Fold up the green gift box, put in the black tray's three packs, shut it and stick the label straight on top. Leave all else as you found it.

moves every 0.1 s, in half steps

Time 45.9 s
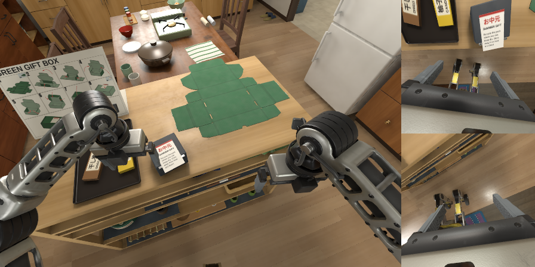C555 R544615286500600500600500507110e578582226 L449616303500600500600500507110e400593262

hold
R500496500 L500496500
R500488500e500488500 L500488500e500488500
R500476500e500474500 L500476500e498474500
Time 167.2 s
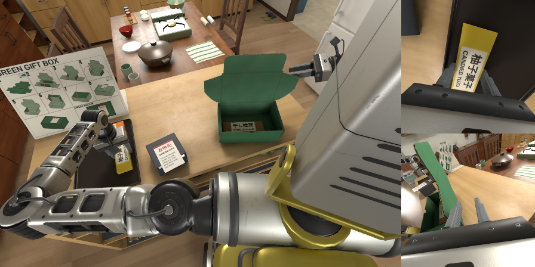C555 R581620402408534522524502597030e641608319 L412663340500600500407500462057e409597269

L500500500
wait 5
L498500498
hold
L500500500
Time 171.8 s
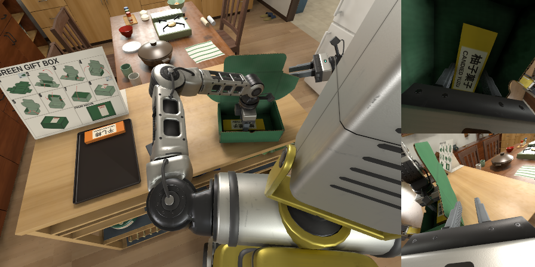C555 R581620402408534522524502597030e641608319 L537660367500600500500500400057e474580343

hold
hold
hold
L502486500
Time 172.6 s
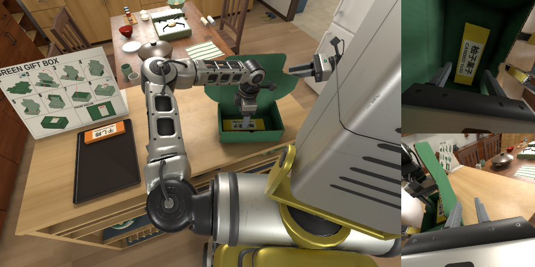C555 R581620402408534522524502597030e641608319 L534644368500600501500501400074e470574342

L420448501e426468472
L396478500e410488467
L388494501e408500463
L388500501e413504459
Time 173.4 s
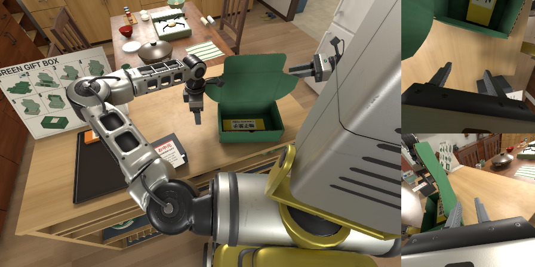C555 R581620402408534522524502597030e641608319 L488640368500600500500500400074e434573323

L390502501500498500500e441518443
L390504501500494500500e447522443
L388504501500492502500e453520443
L388504503500490502500e461518446
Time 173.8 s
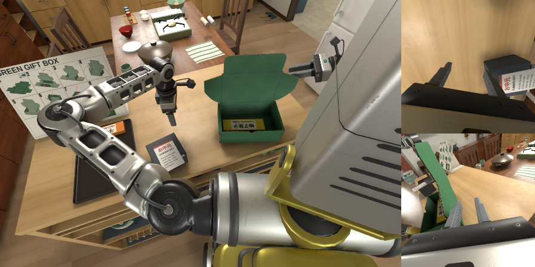C555 R581620402408534522524502597030e641608319 L463641368500600501504501400074e422577311

L388502503498488500500e467516450
L388502501500488500500
L388504501500488502500
L390504501500488502500
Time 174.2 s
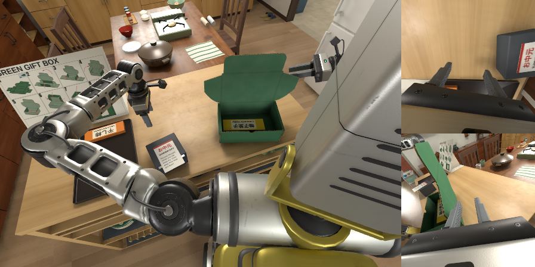C555 R581620402408534522524502597030e641608319 L439641368500600500513500401074e416581300

L390504503500488500500
L388504501500488500500
L388506501500488502500
L388506503500488502500
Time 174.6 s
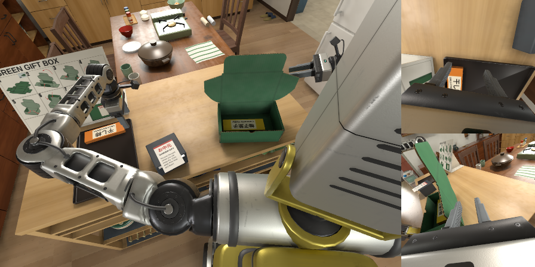C555 R581620402408534522524502597030e641608319 L415642368500600500522500402074e414584296

L388506503500488502500e503498510
L390510503500488502500e507496518
L390514503500488502500e514496527
L410526501500490502500
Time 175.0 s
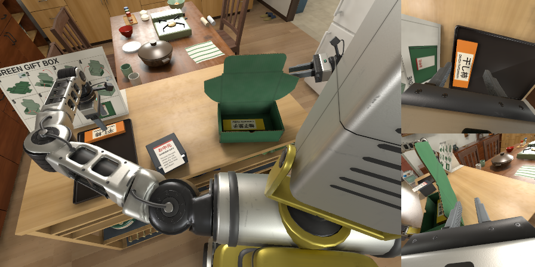C555 R581620402408534522524502597030e641608319 L391645368500600500531500405074e415584299

L444536503502492502500
L472534504
L490518503500498502500
hold
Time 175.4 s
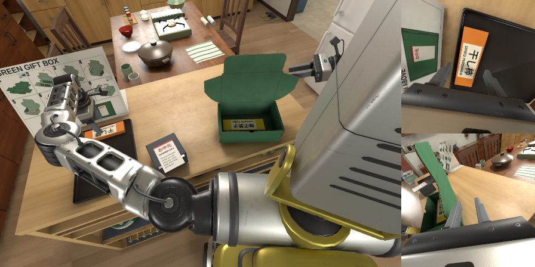C555 R581620402408534522524502597030e641608319 L385651368500600500533500406074e417586303

hold
hold
hold
L514532503500498500460
L526562506500498498460
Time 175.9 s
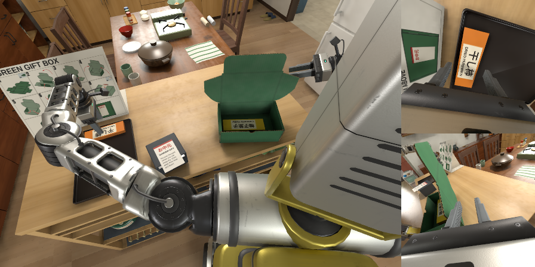C555 R581620402408534522524502597030e641608319 L387653368499600500534500406072e417587304

L520556505500498498460
L506530502500500500489
L504512494
L505508488500500500500
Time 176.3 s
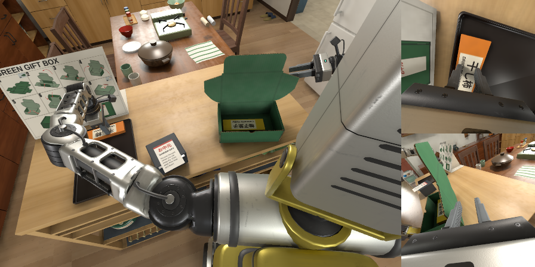C555 R581620402408534522524502597030e641608319 L389660369500600500534500406030e417589304

L505508484
L503506482
L501498486
L498488492500500500540
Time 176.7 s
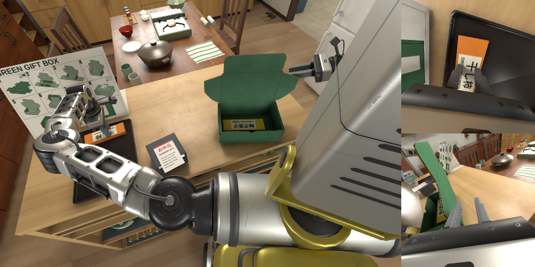C555 R581620402408534522524502597030e641608319 L390660366500600500535500406030e415589300

L498486498500500500540
L502492500500500500533
hold
L500502500
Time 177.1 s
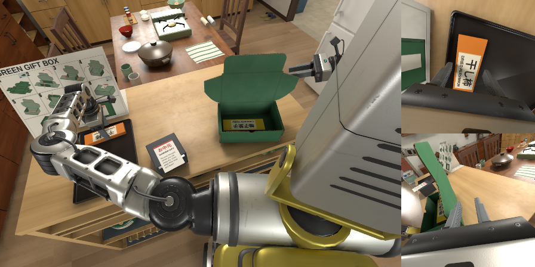C555 R581620402408534522524502597030e641608319 L390658365500600500535500406071e415588299

L500504500
L500508500
L500520500
L500530500
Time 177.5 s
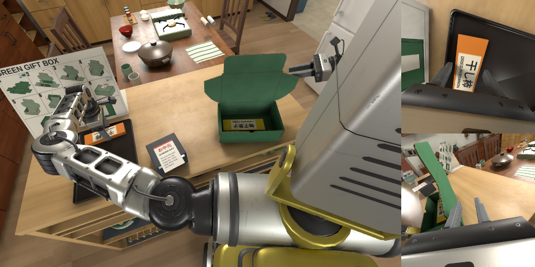C555 R581620402408534522524502597030e641608319 L390661365500600500535500406071e415589300

L500522500
L500508500500500500479
L498500502
hold
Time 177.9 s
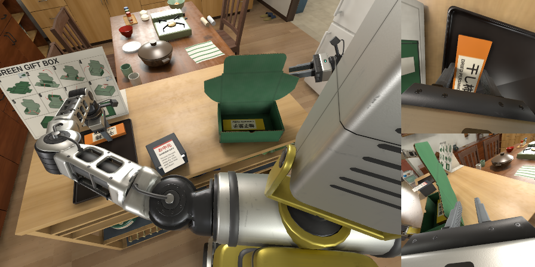C555 R581620402408534522524502597030e641608319 L390664366500600500535500406058e415590301

hold
hold
L502474502
Re500500500 L508450502e495480488
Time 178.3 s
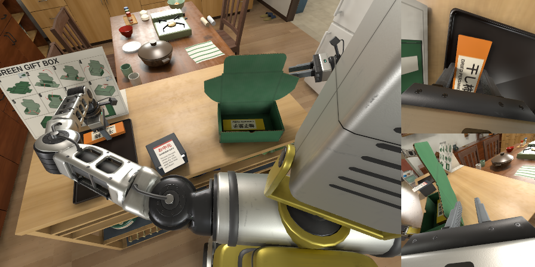C555 R581620402408534522524502597030e641608319 L391660366500600500535500406058e415589300

L534436500500502500500
L566436500500506500500
L588450501500510500500
L600466500500512500500
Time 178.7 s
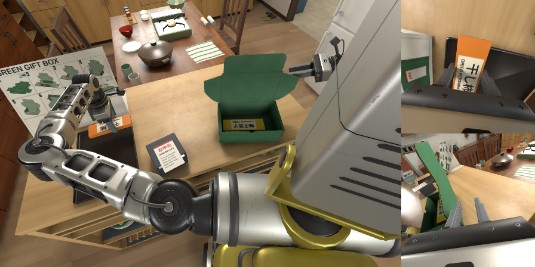C555 R581620402408534522524502597030e641608319 L405648366499600501530501405058e413586295

L606478500498514500500
L608482502498516498500
L608484502500516498500e507486516
L608486502500514498500e509482519
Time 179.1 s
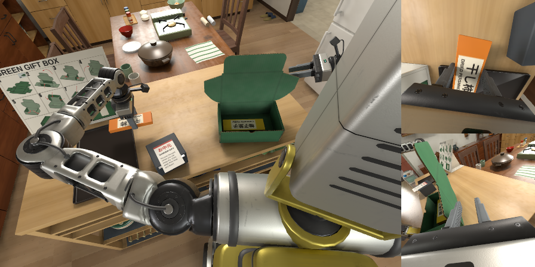C555 R581620402408534522524502597030e641608319 L429644366499600500519501402058e414585295

L608486502500514500500e512484525
L608490500500516500500e516484533
L608490500500516498500e520482539
L608488502500514498500e525478543
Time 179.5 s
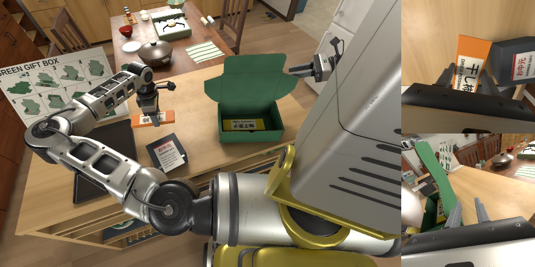C555 R581620402408534522524502597030e641608319 L452642367500600501508501400058e417581302

L608490502500514500500
L606490502500514500500
L606490502
L608490500
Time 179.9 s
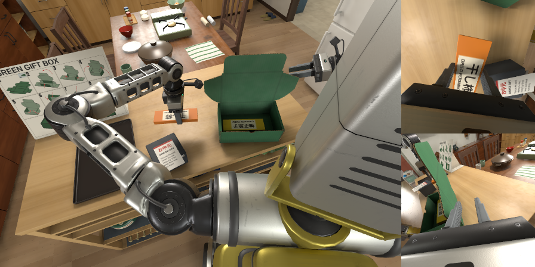C555 R581620402408534522524502597030e641608319 L475640367499600500501500400058e425576314

L608492500e555476557
L608492502e563474556
L608492502e567478554
L608492500e573484552
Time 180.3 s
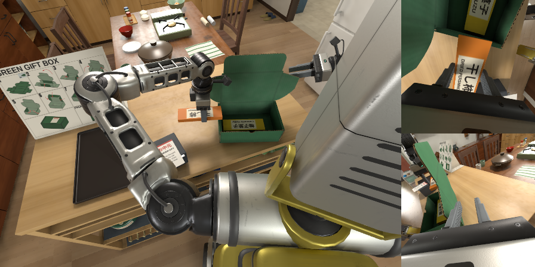C555 R581620402408534522524502597030e641608319 L499638367499600500501500400058e438572326

L606492500e577488548
L608494502e581490543
L608496500e589492541
L608500500e590496535
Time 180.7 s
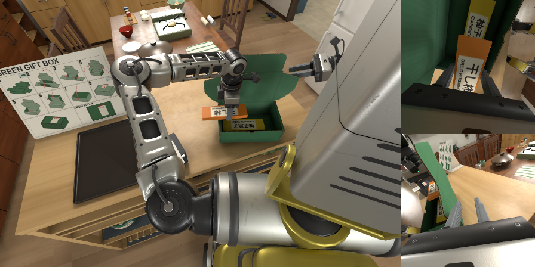C555 R581620402408534522524502597030e641608319 L523638367499600500501500400058e456569336

L606504500e592500529
L600514500
L570546500
L536578500
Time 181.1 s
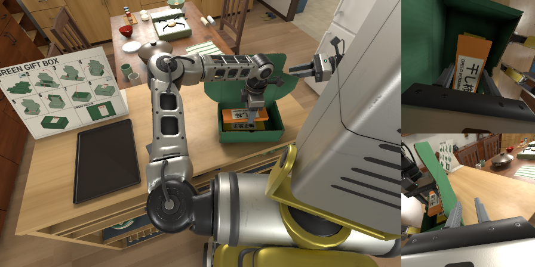C555 R581620402408534522524502597030e641608319 L541645367499600500500500400058e474572342

L508582502
L496564500e504528506
L496534498500502500500
L498510498
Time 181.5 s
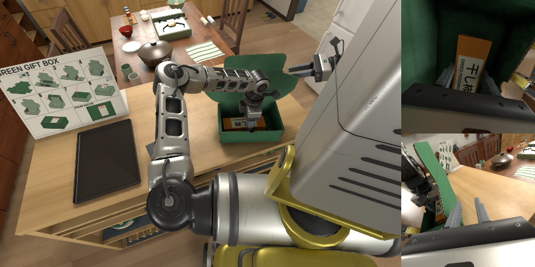C555 R581620402408534522524502597030e641608319 L541656367500600500500500400058e476579343

hold
hold
R500500498500498500500 L500500500500500500516
R498500496 L496496500
R498500496500498500500 L482470501
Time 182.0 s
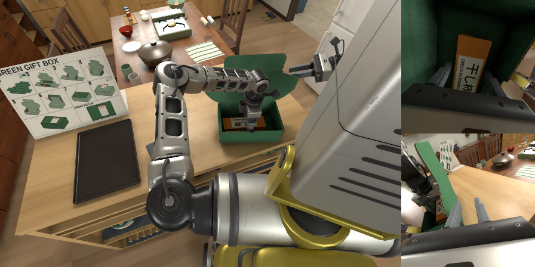C555 R581620401408534521523502597030e641608319 L541656367500600500500500400074e476579343

L464442500
L456430501
L454430499500500496500e447460479
L444428493499500482500
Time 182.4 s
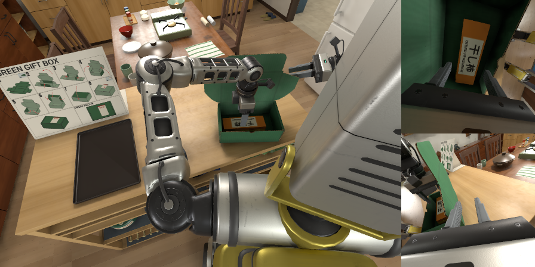C555 R581620401408534520523503597030e641608319 L532642367501600500500500400074e466571340

L431424490500500464471
L425422492499500456500
L428418500499500454500
L434418510497500454500
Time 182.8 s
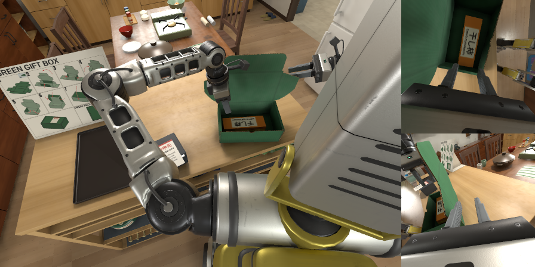C555 R581620401408534520523502597030e641608319 L517625366531595501500501400045e439572327

L437418520497500454500e426524440
L444420537499500454500e451516455
L455422555499500454500e477518479
L476436574499500456500e502520508
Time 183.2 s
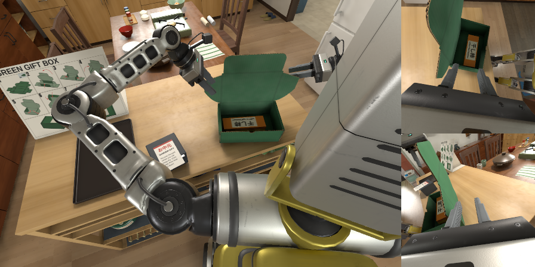C555 R581620401408534520523502597030e641608319 L505607373561579500500500400045e427577317

L495454586499500456500
L514484575500500464500
L525510553500500472500
L520512527
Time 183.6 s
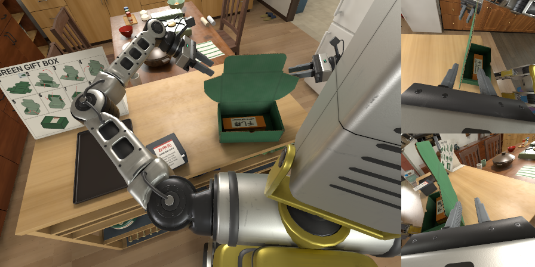C555 R581620401408534521523502597030e641608319 L506602389581559500500500400045e433583324

L507506510500498496500
hold
hold
R501500512500500500539 L518512499500500500500
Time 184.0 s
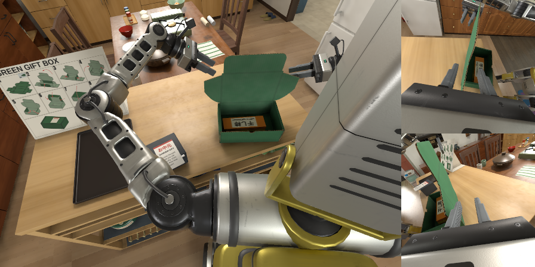C555 R581620401408534520523502597030e641608319 L507603390582558500500500400045e433583325

R501500520 L538526498
R499500514 L556542499e515506513
L564548500
L560540498
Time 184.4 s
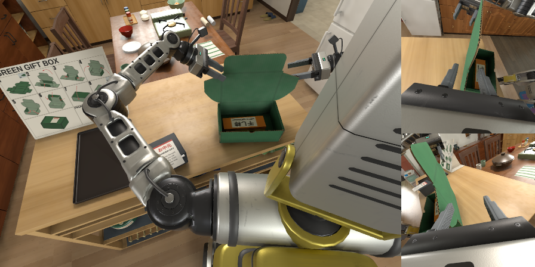C555 R581620404408534520523502597069e638608321 L518611390582558500500500400045e436585328

L544532499
L522518499
L508506500
R500500500
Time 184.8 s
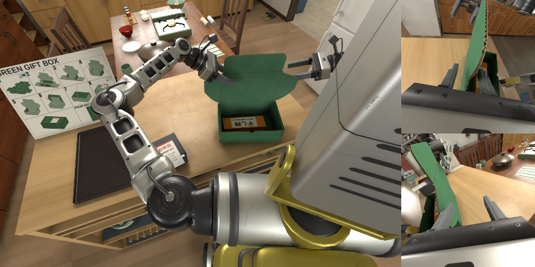C555 R581620404408534520523502597069e638608321 L524615390582558500500500400045e439587330

hold
L498500500500500500460
L498500500500500500460
L500500500500500500472
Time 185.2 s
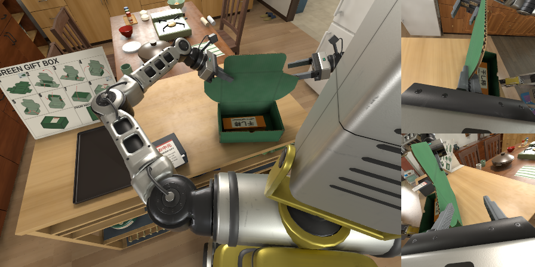C555 R581620404408534520523502597069e638608321 L524615389582558500500500400002e439587330

hold
hold
hold
R500500498500498500500
R501500482500492500500
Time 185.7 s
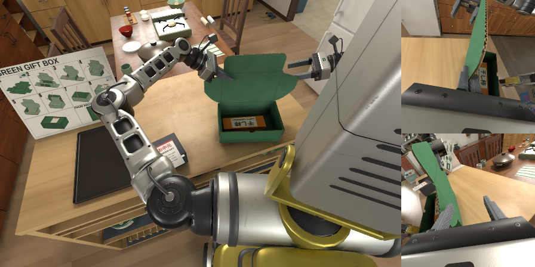C555 R581620403408534519521502598069e638608321 L524615389582558500500500400002e439587330

R500498466500484500500
R496500458500478500500
R487500457500474500500
R480500459500476500500
